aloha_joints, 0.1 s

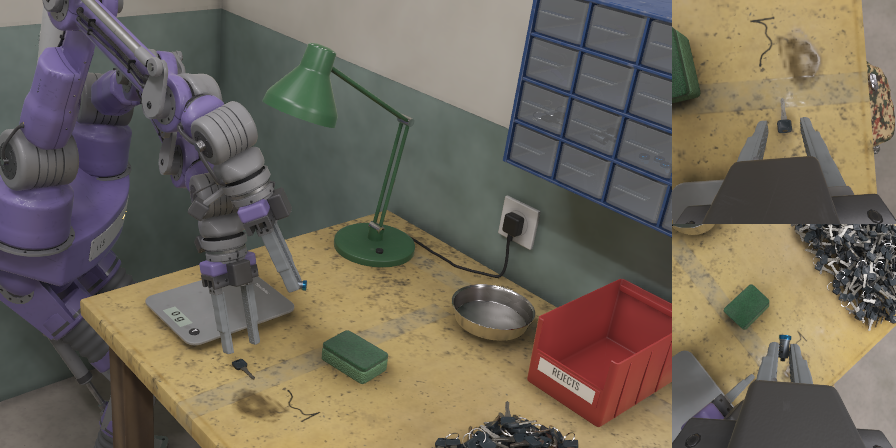R joints 41 15 97 24 61 -49, 462 -519 195, 46 -5 -89, 1 -100 7, 12. L joints -58 59 94 -13 66 15, 384 -484 50, 24 -24 -94, -71 -71 0, 38. Torso joints 233. Camera 579 -1574 824, -5 89 -45, 99 10 9
[-1.016, 1.027, 1.636, -0.235, 1.144, 0.263, 0.48, 0.719, 0.256, 1.702, 0.425, 1.060, -0.858, 0.15, 0.233]

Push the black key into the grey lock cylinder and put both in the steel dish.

[-1.014, 1.034, 1.646, -0.233, 1.142, 0.261, 0.48, 0.718, 0.256, 1.702, 0.423, 1.060, -0.855, 0.00, 0.233]
